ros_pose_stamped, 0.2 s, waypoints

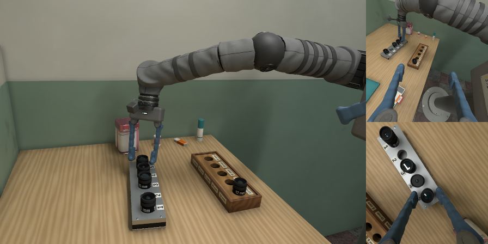R 698 -359 68, 14 22 -97, 85 -52 0, 52. L 332 21 328, 17 -76 -63, -98 -21 0, 124. Camera 860 378 471, -34 -87 -35, -94 34 7
right_pose: {position: {x: 0.6980, y: -0.3586, z: 0.0677}, orientation: {x: -0.865, y: -0.483, z: -0.115, w: 0.063}}
right_gripper: {position: 0.0523}
left_pose: {position: {x: 0.3322, y: 0.0206, z: 0.3277}, orientation: {x: 0.702, y: -0.567, z: 0.337, w: 0.269}}
left_gripper: {position: 0.1240}

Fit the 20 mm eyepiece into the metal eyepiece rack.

right_pose: {position: {x: 0.6914, y: -0.3589, z: 0.1032}, orientation: {x: -0.865, y: -0.484, z: -0.115, w: 0.063}}
right_gripper: {position: 0.0843}
left_pose: {position: {x: 0.3320, y: 0.0207, z: 0.3276}, orientation: {x: 0.702, y: -0.567, z: 0.336, w: 0.269}}
